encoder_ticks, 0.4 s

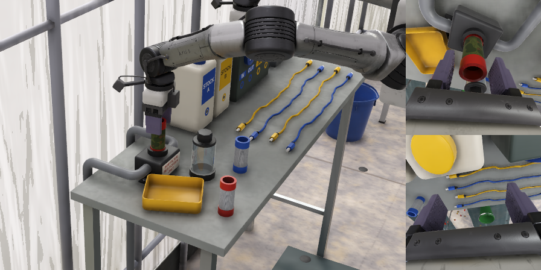R joints 91 7 -83 85 -90 98 -102, 514 59 228, 0 0 -100, 0 -100 0, 94. L joints -57 128 31 85 115 -62 27, 546 466 140, 0 0 -100, 18 -98 0, 56. Torso joints 342. Camera -204 1739 948, 38 -78 -49, -88 -47 5
3080,2128,1109,3013,1024,3158,885,94,1395,3501,2396,3019,3356,1347,2353,56,342

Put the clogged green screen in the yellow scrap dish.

3080,2129,1109,3013,1024,3158,885,94,1392,3502,2396,3018,3355,1350,2354,48,342
